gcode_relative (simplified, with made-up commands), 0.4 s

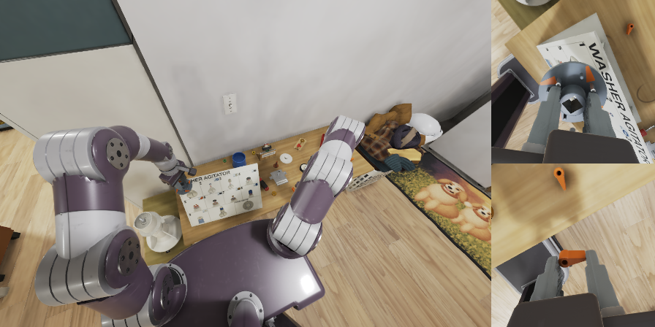R 244 -452 108, 0 0 -100, -33 -94 0, 28. L 426 105 313, 1 0 -100, 71 -70 0, 28. Base. Camera 11 -31 951, 53 -21 -82, -37 -93 0

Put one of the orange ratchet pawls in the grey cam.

T1 G91 G1 X-0.6 Y0.1 Z0.1 A0.0 B0.0 C0.0 S21.7
T2 G91 G1 X-1.0 Y0.2 Z0.4 A0.0 B0.0 C0.0 S19.4
M100 (base) 0.6 118.8 0.0
